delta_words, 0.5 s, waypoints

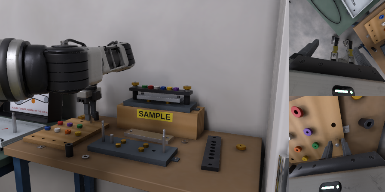R -230 318 1075, 0 100 0, 41 0 91, 28. L -604 103 795, 0 100 0, 98 0 18, 110. Base. Camera 347, 0 21 98, 100 0 0

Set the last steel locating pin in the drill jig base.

R up 6 tipaway 0 close 28 L right 0 B500500500
